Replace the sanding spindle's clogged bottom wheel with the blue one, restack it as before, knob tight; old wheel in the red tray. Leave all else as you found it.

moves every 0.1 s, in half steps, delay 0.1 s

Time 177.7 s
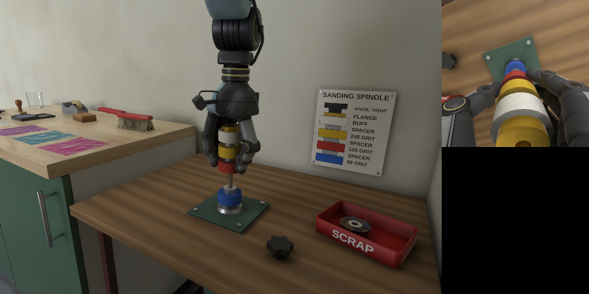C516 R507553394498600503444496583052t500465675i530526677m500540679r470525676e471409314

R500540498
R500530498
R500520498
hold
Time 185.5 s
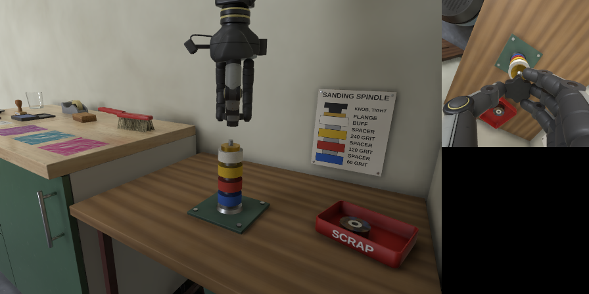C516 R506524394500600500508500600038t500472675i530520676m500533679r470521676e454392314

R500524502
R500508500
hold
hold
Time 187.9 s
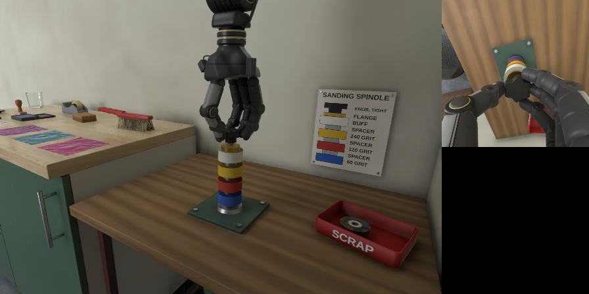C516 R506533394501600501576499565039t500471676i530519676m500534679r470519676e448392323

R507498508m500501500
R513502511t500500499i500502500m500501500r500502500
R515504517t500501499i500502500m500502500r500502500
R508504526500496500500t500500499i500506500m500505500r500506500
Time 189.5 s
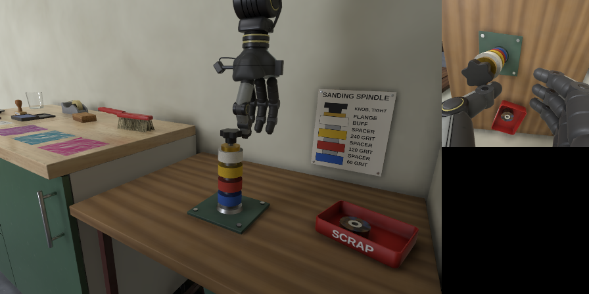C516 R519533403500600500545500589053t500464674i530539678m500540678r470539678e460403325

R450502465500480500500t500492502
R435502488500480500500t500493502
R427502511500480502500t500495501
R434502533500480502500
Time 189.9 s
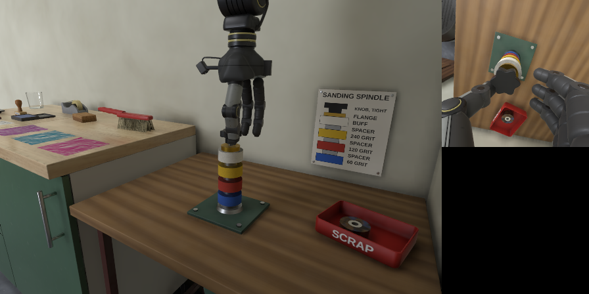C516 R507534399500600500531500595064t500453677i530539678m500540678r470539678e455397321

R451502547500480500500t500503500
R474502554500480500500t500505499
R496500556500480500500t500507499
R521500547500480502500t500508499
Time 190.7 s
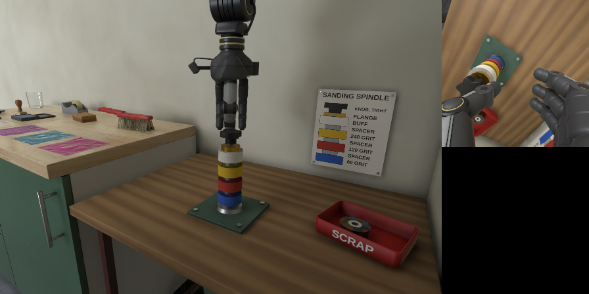C516 R509533413500600499502501600053t500464675i530539678m500540678r470539678e459405328

R527504456502478500500t500496501
R506502443502478500500t500494501
R482502441500478500500t500492501
R457502451500480500500t500492501
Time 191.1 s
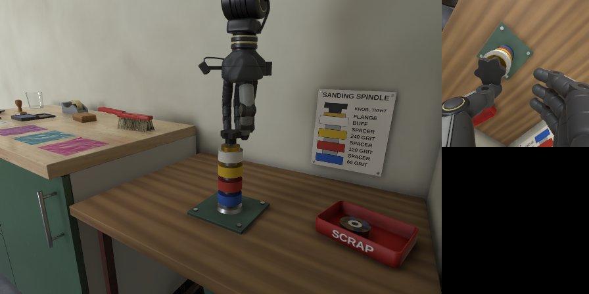C516 R513534403501600500486500599054t500463675i530539678m500540678r470539678e461402320

R433502464500480502500t500492501
R427500489500480502500e483474485
R432502509498480502500t500501500e486486499
R446502528500480500500t500504500e491498513
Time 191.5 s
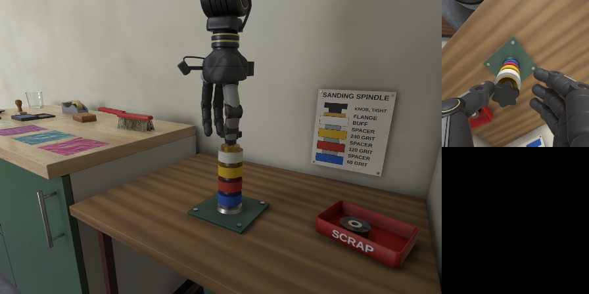C516 R499534399500600500472500596065t500452676i530539678m500540678r470539678e457396317

R461502543500480500500t500506500
R483502551500480502500t500508499
R506502554500480502500t500509499
R533500544500478500500t500508499
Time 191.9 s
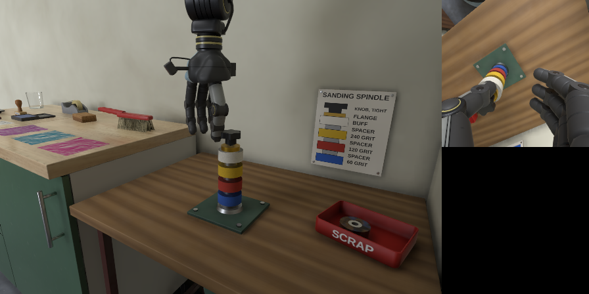C516 R494534409500600500459500591058t500459676i530539678m500540678r470539678e458399322

R548502525500476500500
R552502502502476500500
R549502483502478500500t500497501
R537502461502478500500t500495501
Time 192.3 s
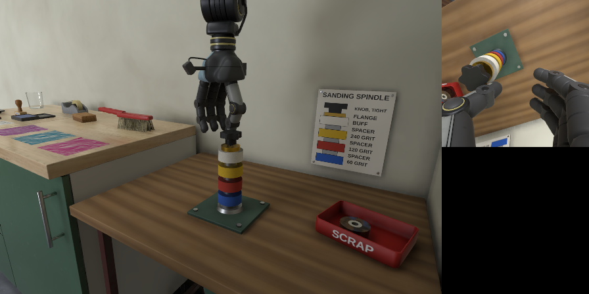C516 R504534411500600500445500584052t500465675i530539678m500540678r470539678e463404322

R522504444500478500500t500493501
R497504434500480500500t500491501
R471504432500482502500t500490501
R446500446500482502500
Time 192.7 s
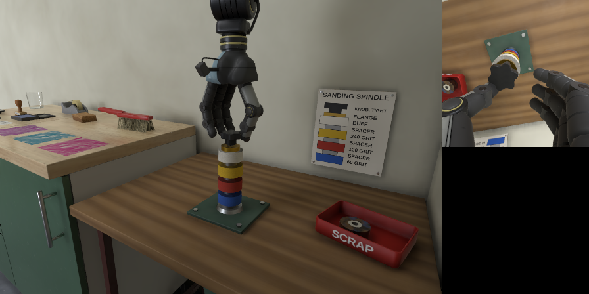C516 R505534399501600500433500574062t500455676i530539678m500540678r470539678e464400313

R440500466498482502500
R437502490498480502500t500503500
R440500508500480500500t500505500
R454500529500480500500t500506500
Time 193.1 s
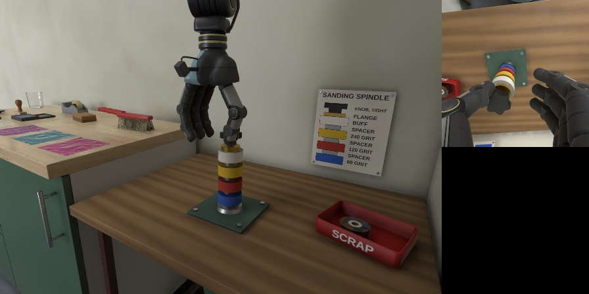C516 R493535396501600500423500564065t500452676i530539678m500540678r470539678e460395310

R471500544500478502500t500508499
R496502552500478502500t500507499
R520502551500478500500t500504499
R539502535500476500500e531538510
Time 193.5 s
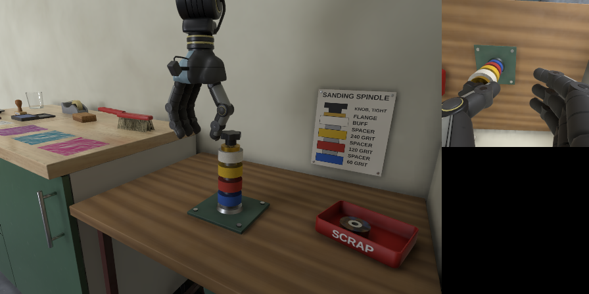C516 R490534406500600500415500552054t500463675i530539678m500540678r470539678e461399316

R549502517500476500500t500497501
R554502492500478502500t500495501
R548504471502480502500t500493502
R536504447502480500500t500492501
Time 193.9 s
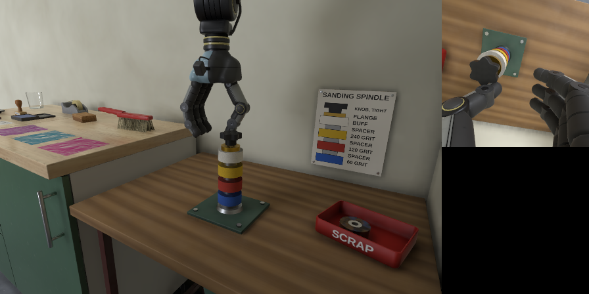C516 R500534406500600500407500538053t500464675i530539678m500540678r470539678e467404313

R519502433500480500500t500492501
R497504428498484502500t500494501
R488502447500488502500
R509500479t500502500
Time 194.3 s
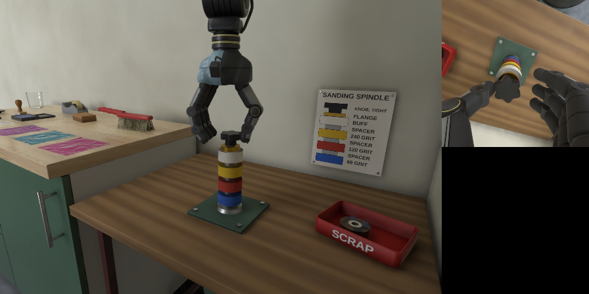C516 R502535394500600501403500525064t500453677i530539678m500540678r470539678e469401304

R530498506498498500500t500504500
R529498510t500504499
R512500505t500504499
hold
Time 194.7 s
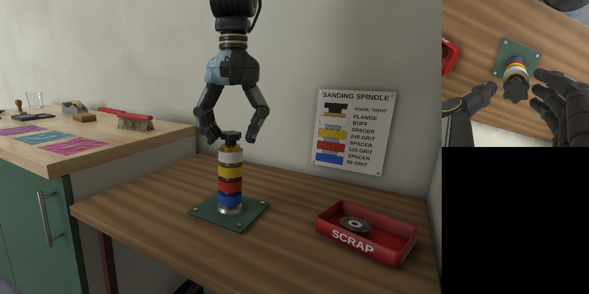C516 R506534395500600500403500524060t500457676i530539678m500540678r470539678e470403305

hold
Ri500498500m500498500r500499500
Rt500505500i500495500m500495500r500495500
R500500500t500508500i500491500m500491500r500492500
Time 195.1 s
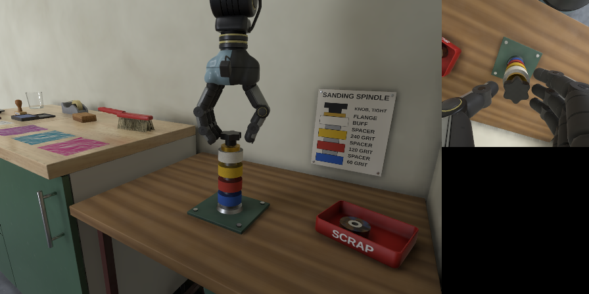C516 R506534395500600500403500524056t500459676i530537678m500538678r470538678e470403305

Rt500511500i500489500m500489500r500489500
Rt500512500i500490500m500489500r500489500
Rt500505500i500495500m500501500r500495500
Rt500500501i500499500m500498499r500500501
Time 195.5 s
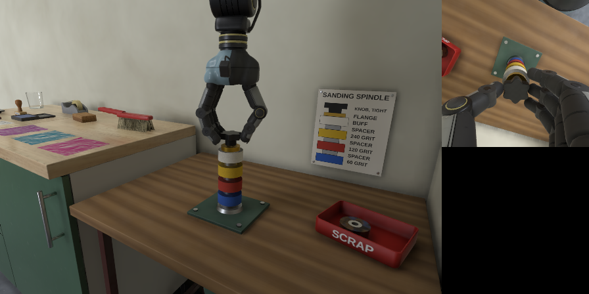C516 R506534395500600500403500524040t500468676i530526678m500532679r470526678e470403305

Rt500509497i500496499m500492498r500497499
Rt500519493i500491497m500485496r500492497
Rt500526490i500487496m500483496r500487496
R498500500500504500500t500524491i500491497r500491497
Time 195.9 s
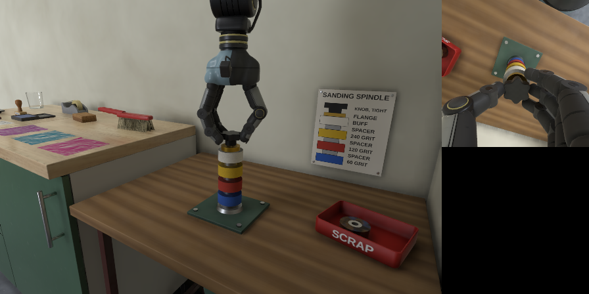C516 R507535395500600500403500524038t500472675i530519676m500533678r470520676e470403305

R498498500500526500500i500494498m500480495r500494498
R496498500500552498500t500520493i500498500r500498500
R496498500500574498500t500517494i500500501m500482496
R496498502500586498500t500515495i500501501m500483496r500501501
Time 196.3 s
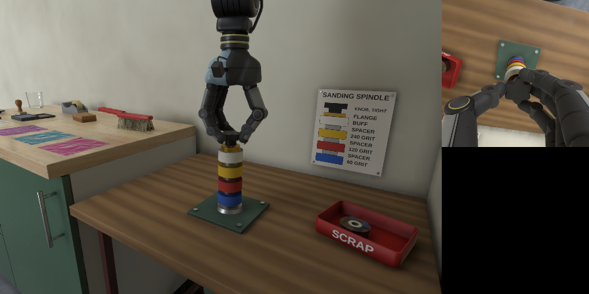C516 R507535395500600500416500555037t500473675i530514675m500533679r470515675e467401307

R496500502500592498500t500513496i500502501m500484497r500502501e472482526
R496500502500592498500t500511497i500503501m500485497r500503501
R498500502500592498500t500510497i500503501m500486497r500503501
R498500502498592498500t500509497i500503501m500487497r500503501
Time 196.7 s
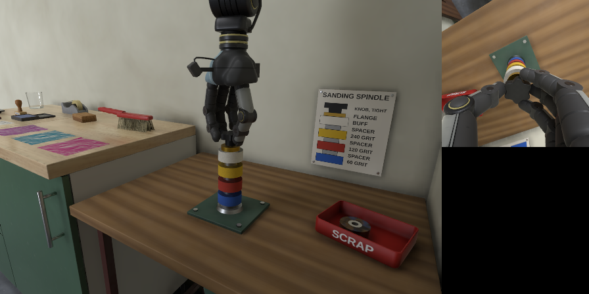C516 R506535394500600500468500595038t500472675i530517676m500533679r470518676e461397313

R498500504498594500500m500486497
R498500504500592500500t500508497i500502500
R498498502500582498500t500510497i500501500
R496498502500568498500t500512497
